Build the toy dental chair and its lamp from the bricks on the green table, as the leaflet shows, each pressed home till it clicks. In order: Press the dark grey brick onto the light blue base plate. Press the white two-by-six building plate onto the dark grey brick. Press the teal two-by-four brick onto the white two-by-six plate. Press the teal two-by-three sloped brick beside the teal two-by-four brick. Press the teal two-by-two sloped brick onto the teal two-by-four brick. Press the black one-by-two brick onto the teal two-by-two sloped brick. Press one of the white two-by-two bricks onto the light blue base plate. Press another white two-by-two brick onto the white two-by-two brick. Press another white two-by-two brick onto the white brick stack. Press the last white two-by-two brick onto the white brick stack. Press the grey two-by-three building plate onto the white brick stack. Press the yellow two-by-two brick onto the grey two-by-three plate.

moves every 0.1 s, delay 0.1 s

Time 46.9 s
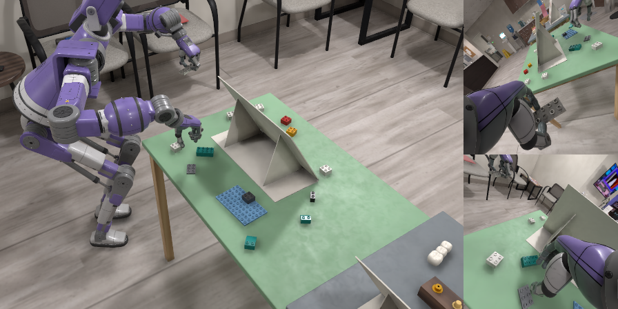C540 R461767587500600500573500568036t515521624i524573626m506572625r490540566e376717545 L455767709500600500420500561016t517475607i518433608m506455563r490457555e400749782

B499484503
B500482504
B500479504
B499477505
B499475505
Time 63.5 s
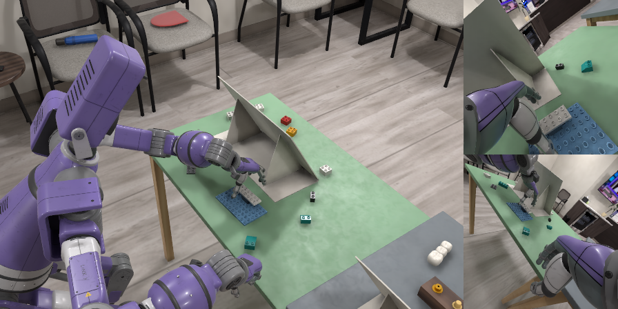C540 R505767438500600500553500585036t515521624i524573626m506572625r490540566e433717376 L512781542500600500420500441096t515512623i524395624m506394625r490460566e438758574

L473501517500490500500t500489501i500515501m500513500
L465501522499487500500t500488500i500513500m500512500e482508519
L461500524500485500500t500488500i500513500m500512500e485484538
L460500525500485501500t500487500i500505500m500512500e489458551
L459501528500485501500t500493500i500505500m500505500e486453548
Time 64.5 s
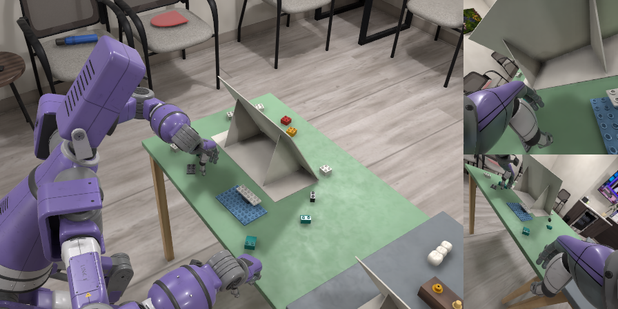C540 R505768438500600500553500585036t515521624i524573626m506572625r490540566e433717376 L478782573501600500460500408053t515487624i524420625m506419625r490460565e420739605

L494500548500485501500t500500499i500499500m500501500r500500501e480481515
L495500546500485500500t500499499i500499500e480493511
L495501541500487500500t500501500e483497508
L496503533500490500500e489496505
L498505523501493500500e493499503
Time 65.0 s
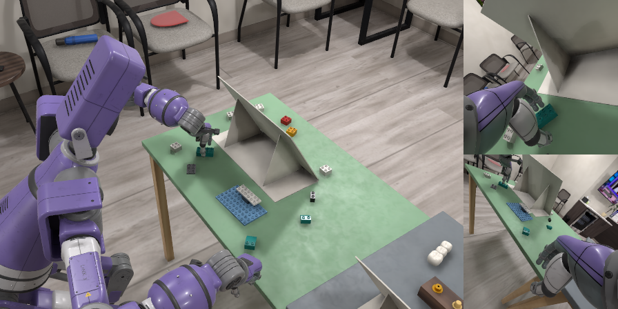C540 R505767438500600500553500585036t515521624i524573626m506572625r490540566e433717376 L475782598500600499486499401052t515487624i524420625m506420625r490460566e409731613

L499506513
L499505506
L499503501500500500500
L500501500
hold
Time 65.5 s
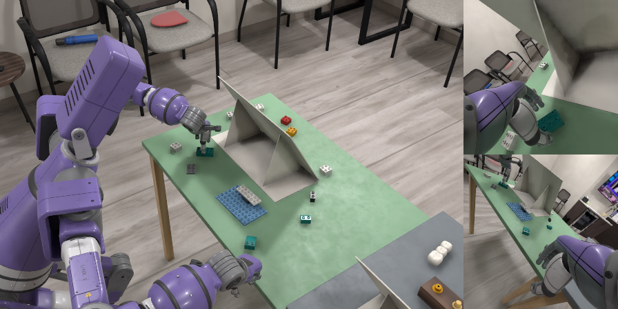C540 R505767438500600500553500585036t515521624i524573626m506572625r490540566e433717376 L474785603500600500490500400052t515487624i524420625m506420625r490460566e406731614

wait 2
L499507500t500495500i500505500m500505500
L499514500
L499514501t500495500i500505500m500505500
L500511500t500496500i500505500m500505500
L500506500t500496500i500505500m500505500
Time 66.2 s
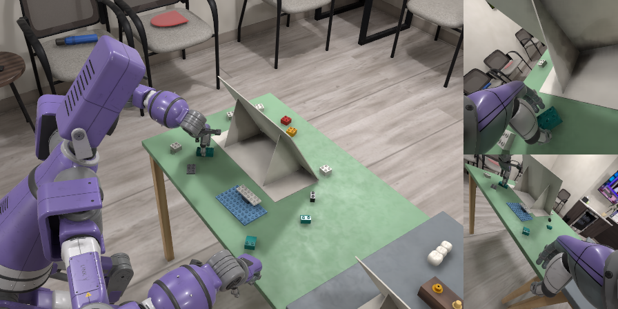C540 R505767438500600500553500585036t515521624i524573626m506572625r490540566e433717376 L474789603500600500490500400043t515482624i524425625m506425625r490460566e406733614

Lt500496500i500505500m500505500
Lt500496500i500505500m500505500
Lt500496500i500505500m500505500
Lt500496500i500505500m500505500
Lt500499500i500501500m500501500
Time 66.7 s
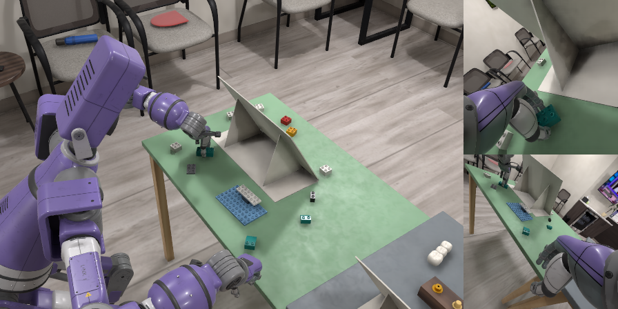C540 R505767438500600500553500585036t515521624i524573626m506572625r490540566e433717376 L474791603500600500490500400030t515477625i524432625m506432625r490460566e406733614

Lt501485496i499506498m500506497r500500498
L500499500t502471491i498513496m500512495r500500497
L500490500t504462484i498518493m499517492r500500497
L502480498500501500500t504464486r500500497
L508474487500507500500t504464485i497520493m499519492r500500497
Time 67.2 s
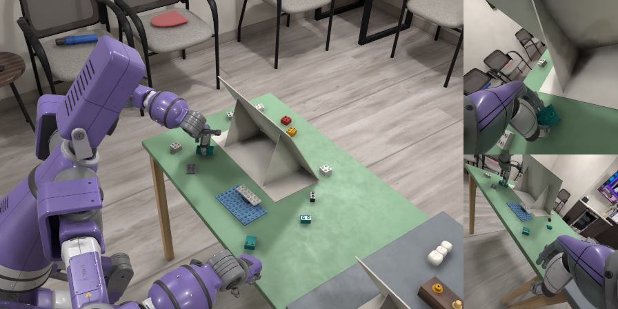C540 R505767438500600500553500585036t515521624i524573626m506572625r490540566e433717376 L474788603500600500490500400025t515474624i524434625m506434625r490460563e406733614

L516473474500513500500r500500497
L523483465500515500500i497519494r500500497e524493491
L527494458500516501500e530498486
L528498456500516500500m499518492r500499497e532501482
L528499455500515500500e531501481
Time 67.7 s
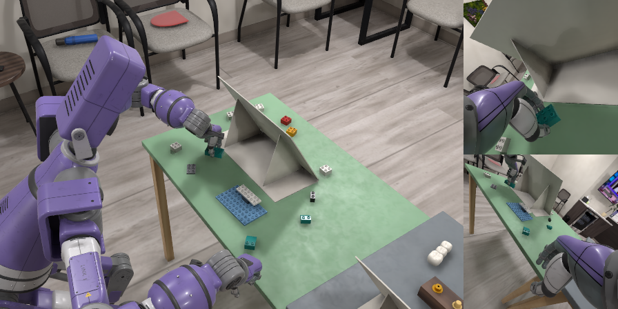C540 R505767438500600500553500585036t515521624i524573626m506572625r490540566e433717376 L485778585500600500465500406025t515474624i523434625m506434625r490460559e416730610

L527500456500515500500e530501479
L528500457500516500500i498520493r500499499e528501478
L528500457499516499500e527501476
L528500456499515499500e526500475
L527499456500515500500r500499499e525500473
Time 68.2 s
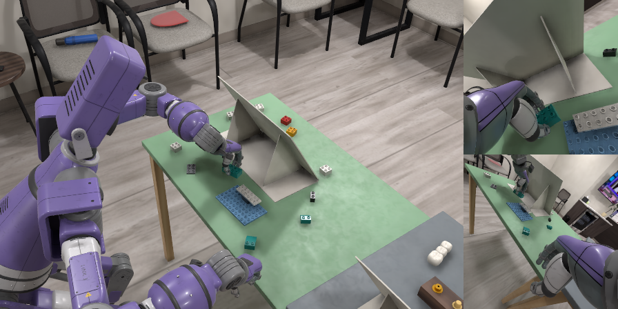C540 R505767438500600499553500585036t515521624i524573626m506572625r490540566e433717376 L501778561500600500439500421025t515474624i524434625m506434625r490458556e432730598

L527499457500515500500e523499473
L524499463499514499500e518499476
L520501468499512499500e515499479
L514503477500508499500
L509504485500504499500
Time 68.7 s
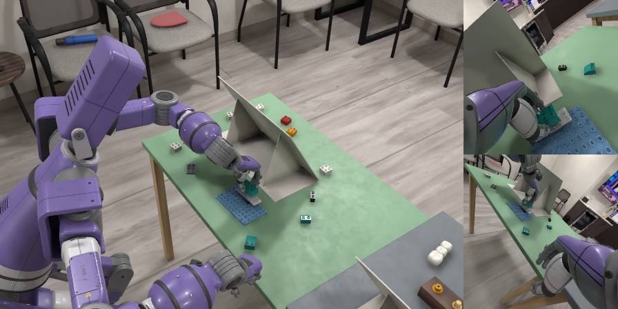C540 R505768438500600499553500585036t515521624i524573626m506572625r490540566e433717376 L514779540499600500421500438025t515474624i524434625m506434625r490457556e444729584

L504503494
L501503499500501500500
hold
L500502500
hold
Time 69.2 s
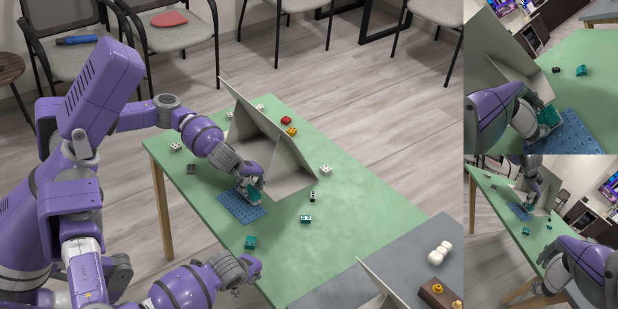C540 R505767438500600500553500585036t515521624i524573626m506572625r490540566e433717376 L515780538500600500419500441025t515474624i524434625m506434625r490457556e446730581

L500501500
hold
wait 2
L500502501499500499500
L500504502499500498500
L500504501
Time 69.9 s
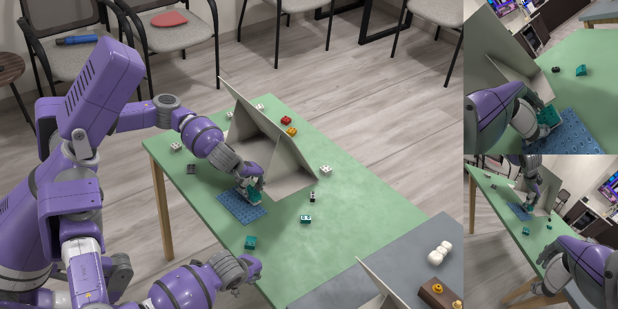C540 R505767438500600500553500585036t515521624i524573626m506572625r490540566e433717376 L515781538501600500420500441025t515474624i524434625m506434625r490457556e446731581

L500504500
L500504500
L499506500
L499509500
L498513499
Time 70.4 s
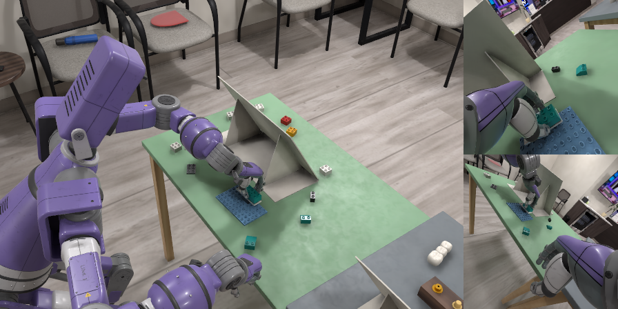C540 R505767438500600500553500585036t515521624i524573626m506572625r490540566e433717376 L515782538502600499420501441025t515474624i524434625m506434625r490457556e445732582

L498515499
L497517499499500501500
L497515499
L498514499
L499508499
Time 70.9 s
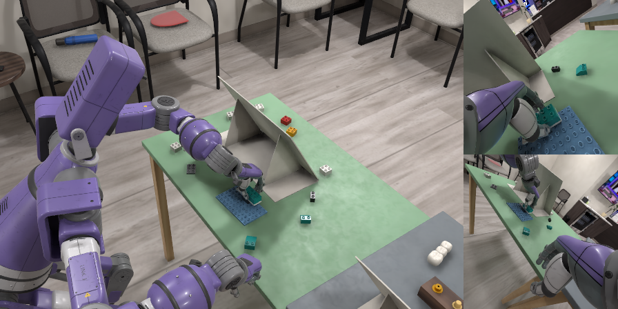C540 R505767438500600500553500585036t515521624i524573626m506572625r490540566e433717376 L515783538504600499420502440025t515474624i524434625m506434625r490457556e445733582

L500501500
L500501500
hold
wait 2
L500501500t502481495i499510498m500509497
L500500500t500499500i500501500m500501500
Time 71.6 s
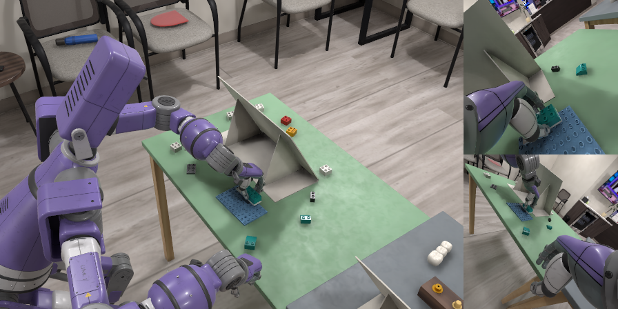C540 R505767438500600500553500585036t515521624i524573626m506572625r490540566e433717376 L515783538502600499420501440026t515474624i524434625m507434625r490457556e445733582

Lt500501500i500499500m500499500
Lt500501500i500498500m500498500
L500500499t500501500i500498500m500498500
L500498499t500502500i500497500m500498500
L500490499t500508500i500492500m500492500r500501504
L499482496500502500500t500510500i500489500m500488500r500503506e502488500
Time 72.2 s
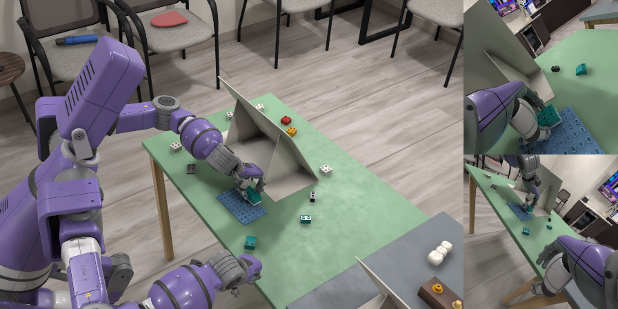C540 R505767438500600500553500585036t515521624i524573626m506572625r490540566e433717376 L515783538502600499420501440032t515477624i524431626m507431625r490457556e445733582

L499482484501508500500m500491500r500502508e504487497
L499487472501514500500e506492492
L498493466500517501500t500501500r500500504e506496490
L498497465500518501500e506498489
L498499465500518500500e506499489
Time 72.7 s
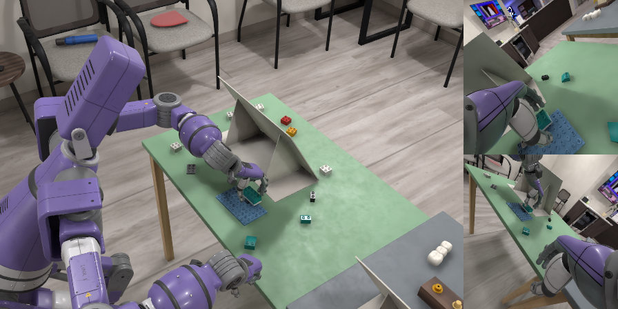C540 R505767438500600500553500585036t515521624i524573626m506572625r490540566e433717376 L515775527501600499410501456052t515487624i524420626m507420625r490460564e447728579

L498500464500517500500r500500501
L498500464500517500500
L499500465500518500500
L498501464500518500500
L498505466500517500500e506500485
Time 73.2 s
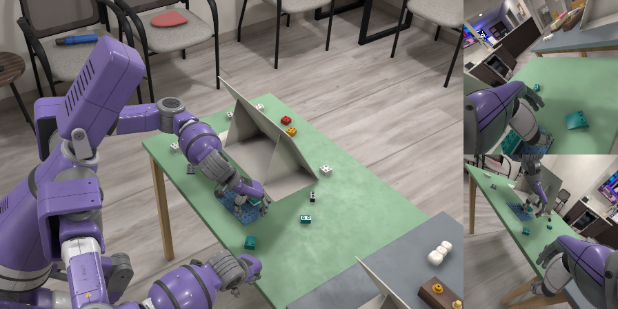C540 R505767438500600500553500585036t515521624i524573626m506572625r490540566e433717376 L514775507501600500401501489052t515487624i524420626m507420625r490460566e451728571

L499513472500517500500
L499519478500516500500
L499520488500511500500
L500516496500505500500
L500509501
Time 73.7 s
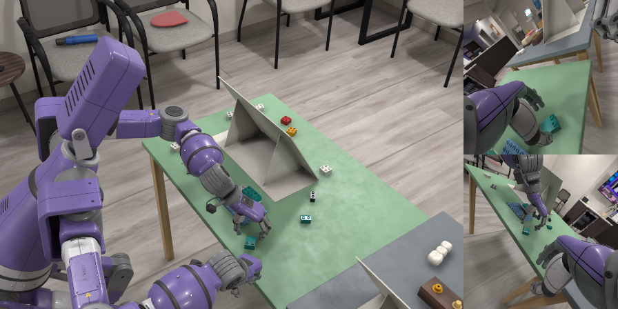C540 R505767438500600500553500585036t515521624i524573626m506572625r490540566e433717376 L513782494500600500402500518052t515487624i524420626m507420625r490460566e453732565

L500504501
L500502500499500500500
hold
hold
hold
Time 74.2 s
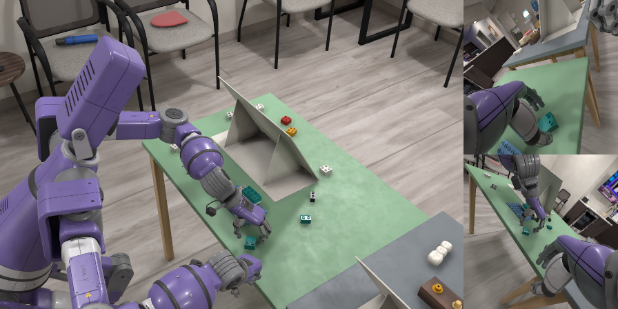C540 R505767438500600500553500585036t515521624i524573626m506572625r490540566e433717376 L513785494500600500402500519052t515487624i524420626m507420625r490460566e452733565

Rt500495500i500505500m500506500 L500507500t500495500i499506500m500505500
Rt500489500i500511500m500511500 L500514501
Rt500484500i500515500m500516500 L500515500t500495500i500506500m500505500
Rt500483500i500517500m500517500 L500512500t500496500i500506500m500505500
Rt500482500i500515500m500517500 L500507500t500496500i500506500m500505500
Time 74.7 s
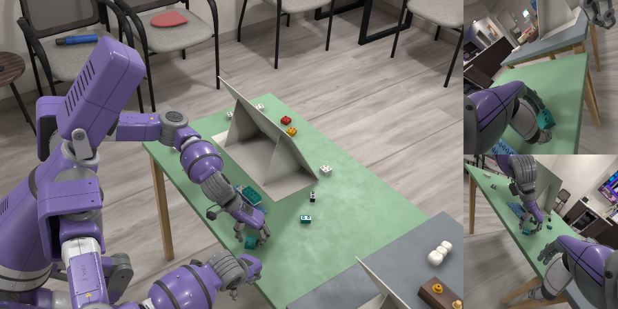C540 R505767438500600500553500585063t515508625i524586626m506586626r490540566e433717376 L513790494500600500402500519041t515482624i524426626m507425625r490460566e452736565

Rt500483499i500517499m500517500 Lt500496500i500506500m500505500
Rt500488498m500512499 Lt500496500i500506500m500505500
Lt500496500i500506500m500505500
Lt500495500i500507500m500505500
Rm500501500 Lt499500500i500501499m500505500
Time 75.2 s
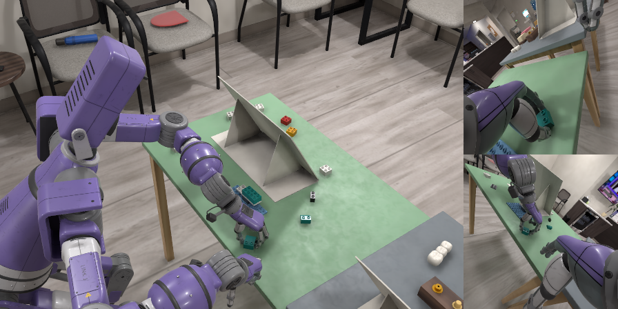C540 R505767438500600500553500585096t515488623i524605624m506606625r490540566e433717376 L513791494500600500402500519029t515478625i524434626m507433625r490460566e451737565

Lt500492498i499505498m500503499
L500499500t502478494i498511496m499507496r500500497
L500491500t504466489i498516495m499512494
R500500501 L501482500500498500500t504465487i498518494m499515493r500500497e503487500
R501501509500498500500 L501475500500492500500i497519494r500500497
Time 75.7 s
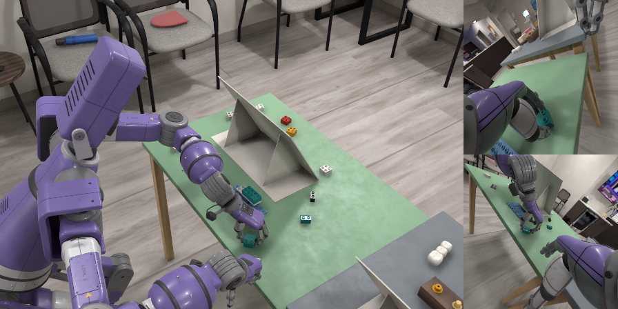C540 R505767438500600500553500585096t515488623i524605624m506607625r490540566e433717376 L513788494500600500402500519026t515476624i524436626m506435625r490460563e452736565

R502502518501496499500 L499471501500486500500r500500497
R504503530502493499500 L498470505500483500500r500500497
R505503540502491499500 L496471510501482500500i497519493r500500497
R506504547502490499500 L493477519501482501500e500486505
R507504548503489499500 L489484528500482501500i498520493r500499498e497489514
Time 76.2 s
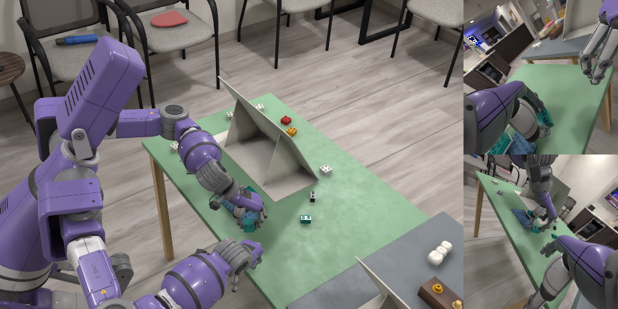C540 R507769454501600502543498590096t515488623i524605624m506607625r490540566e442718380 L512773497500600500400500491025t515475624i523435626m506434625r490460559e454728563

R506504547503489499500 L487492536500483500500e493496522
R506504548503489499500 L486498541500483500500e490501526
R506504548503489499500 L487500545500483501500r500499499e488501527
R506505548503490499500 L491501548501484501500e487500527
R506504547503490499500 L497501549501486501500e485501528
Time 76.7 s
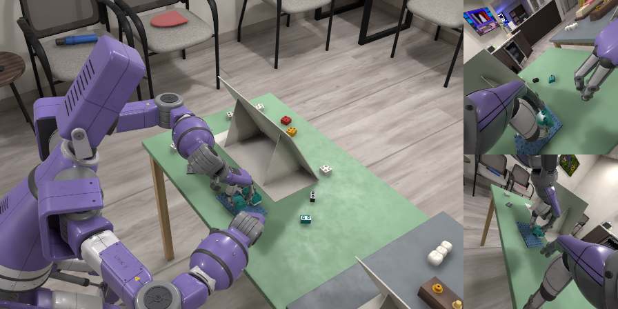C540 R511771480501600508523492597096t515488623i524605624m506607625r490540566e461722392 L505770519500600499409500459025t515475624i525436626m507434625r490458557e449726575

R507504548503489499500 L502501550500488500500r500499499e484500527
R507504547503490499500 L505502548500491500500e484499525
R506504548503490499500 L507505547501492501500e484501522
R506504546503490500500 L506514534501495501500e488507514
R506505544503490500500 L504521521500497500500e491509509
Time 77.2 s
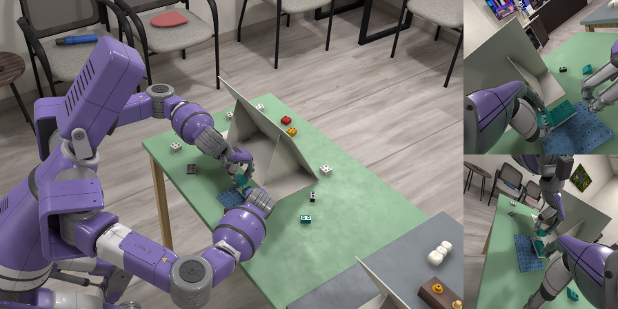C540 R515773507500599513503487599096t515488623i524605624m506607625r490540566e476727412 L507771545500600500418500442025t515475624i525436626m507434625r490457556e441726590

R505509538503491500500 L502520511
R504511530502493499500 L500516504
R503513517502496499500 L500510500
R501513506501498500500 L500505499
R501511501 L500502499
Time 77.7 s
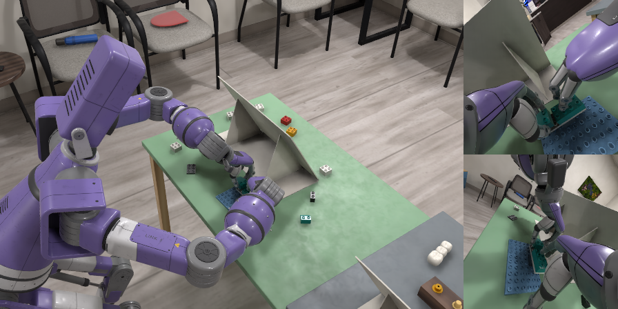C540 R517779523498599517490483598096t515488623i524605624m506607625r490540566e483732430 L508780549500600500419500441025t515475624i525436626m507434625r490457556e438731592

R500508500e500501500 L500502499
R500504500
R500503499 L500501500
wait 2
Rm499499501
hold
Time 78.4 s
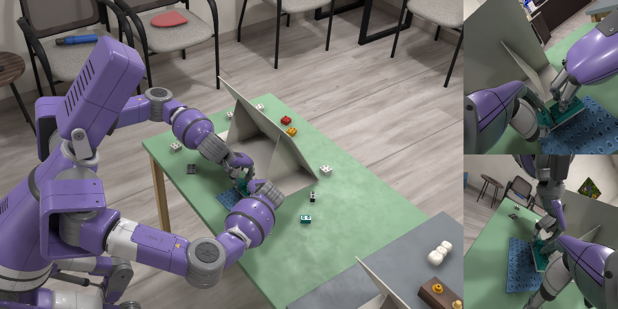C540 R517781523498598518489482598096t515488623i524606624m506607625r490540566e483733430 L508781549500600500419500441025t515475624i525436626m507434625r490457556e438731592

hold
hold
Ri499500500m499498501
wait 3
Ri500499500
Ri500498500 Lt505466487i496520492m499515494
Ri500498500
Ri500497501
Ri500496501
Ri500494502
Ri500494502
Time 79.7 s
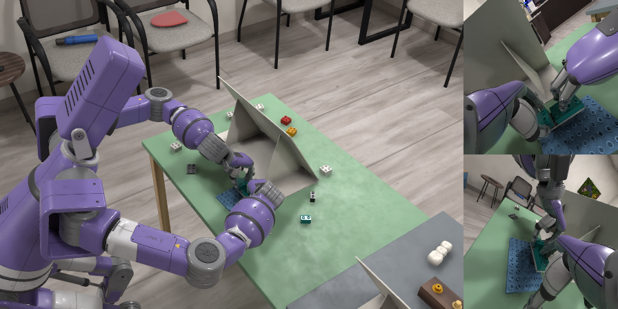C540 R517781523498598518489482598096t515488623i523603625m506606626r490540566e483733430 L508781549500600500419500441025t516476624i523436626m506435625r490457556e438731592

Ri500493502m500499500
Ri500492502
hold
Ri500493502
hold
L500501500500499500500
Ri500495501 L502501499499497498500
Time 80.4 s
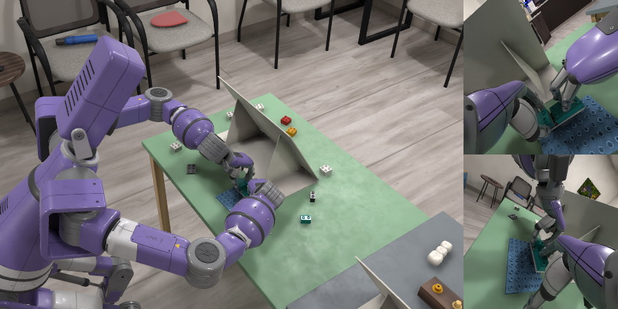C540 R517781523498598518489482598096t515488623i523599626m506606625r490540566e483733430 L508781549500600500419500441025t516476624i523436626m506435625r490457556e438731592

Ri500496501 L503502497498495497500
Ri500497500 L502502498499496498500
L501502500
Ri500498500 L500503500
Ri500496501 L500504500
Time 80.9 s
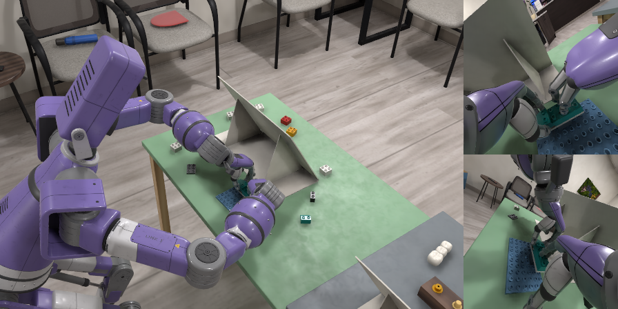C540 R517781523498598518489482598096t515488623i523599626m506606625r490540566e483733430 L508782548503600498423501436025t516476624i523436626m506435625r490457556e439733591

R500506499i500495501 L500504500
R500507499 L500506500
R500509499 L500509500
R500511499m499500500 L499511500
R500512499i499495501 L499513500
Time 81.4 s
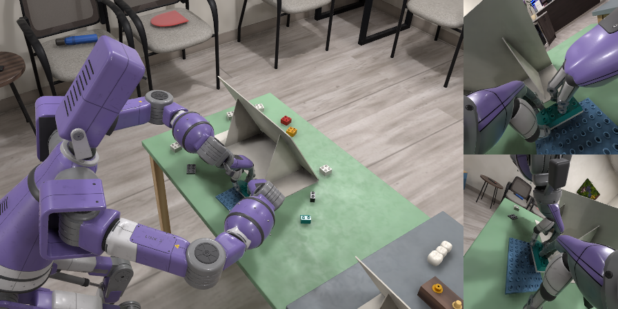C540 R517781523498598519489481598096t515488623i523599626m506606625r490540566e483734430 L509783548504600499423502436025t515476624i523436626m506435625r490457556e438734591

R500513499i499494501 L498512499
R500513500i499493502 L498513499t504467487i498519493
R500512500i500492502m500499500 L499512500
R500509500i500491502 L500506500
R500506500 L501501501e501496500
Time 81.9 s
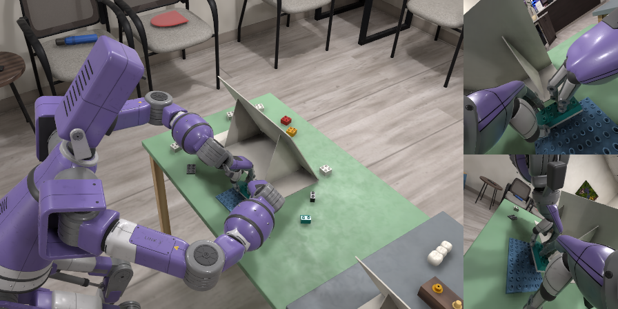C540 R517781523498598521489479597096t515488623i523600626m506607625r490540566e482735430 L508784548504600499423502436025t515475624i524435626m506434625r490457556e438734591

R500505500 L501501501
Rm500499500 L500501500500500500500
hold
hold
hold
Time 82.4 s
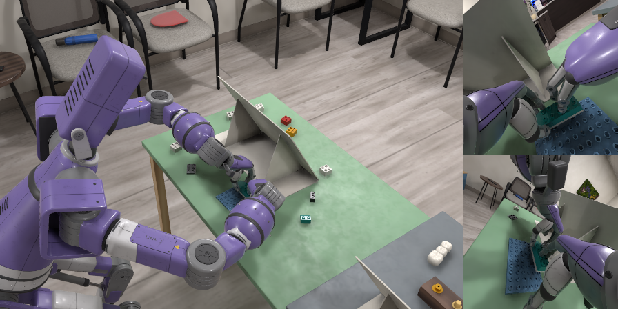C540 R517781523498598519489481598096t515488623i523599626m506606625r490540566e483734430 L508783548503600499423502436025t515475624i525435626m507434625r490457556e438733591

hold
hold
Ri499492502m500500501
hold
hold
Ri499493501
Ri499494501
hold
Ri499495501
hold
Rm500500499
hold
hold
Ri500495501
hold
hold
hold
Ri499495501
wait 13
Ri500495501
hold
hold
hold
hold
Ri499494501
hold
Rt500502501i499494502m500498501 Lt502469489i497518494
R500501499t500511502i500493501m500492501 Lt501484496i498509497m499507497
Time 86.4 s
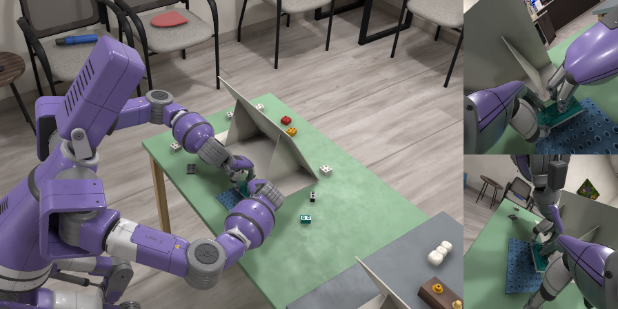C540 R517781523498598519489481598096t515488623i523599626m506607625r490540566e483734430 L508783548503600499423502436025t515475624i525435626m507434625r490457556e438733591

R502492499t500517501i500495500m500487500 L501500500t500501500i500499500m500501500
R505488497497505499500i501504499m500488500 Lm500499500
R509489495498512499500t500510500m500504500 L500500501t500501500i500498500m500498500
R511493494498516500500t500510500i500506499 Lt500501500i500498500m500497500
R512497494498517500500t500513500e500487492 L500499500t500502500i500497500m500497500
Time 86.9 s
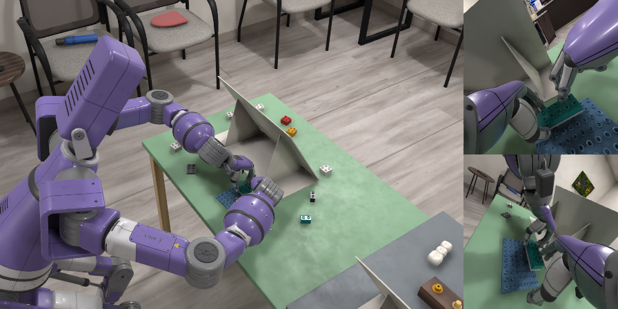C540 R520777522500599516501484599079t515506624i524602626m506599626r490540566e483731429 L508783548503600498423501436031t515478624i525433626m506432625r490457556e438733591

R512499495498517500500t500509500i500497501m500490500r500500499e500488494 L500494501t500507500i500490500m500492500r500502504
R512500494498517500500t499500500i500499500m500497500r500499500e499490494 L499485502t500511500i500486500m500487500r500501505
R513501494499517500500t500502500i500494500m500494500e499491495 L491480509t500514500i499483499m500483500r500501505
R513502494499516500500i500492499m500493500 L479480520500499501500t500515500i499483499m500482500r500501506
R513502495498517501500t500502500m500489500 L470482529t500516500i499483500m500483500
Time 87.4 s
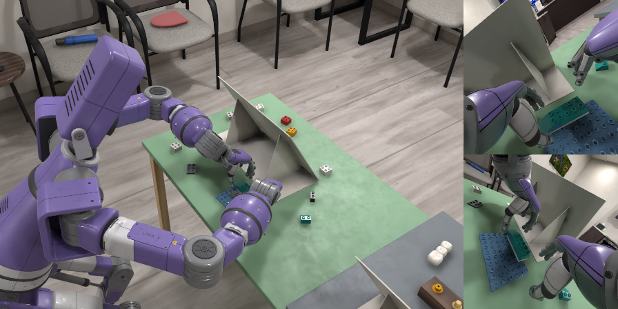C540 R527777518504599512532487594066t515516625i523596627m506596626r490540566e482725425 L506777551503600499423502436061t515491624i524416625m507415625r490459561e437730593

R513502495498517501500t500501500i500492499m500489500r500501500 L466487533t500516499i500485500m500483500r500501504e468492530
R512503496499516500500t500501500i500489500m500488500 L466490533501499502500t500513499i500490500m500487500e466490529
R513502497499517500500i500488500m500489500 L467491533t500508499i500494499e464491526
R514502497498517501500i500489500m500495500 L469491531i500496499e464494522
R514502498498517501500i500495500m500496500 L473493526e468493517
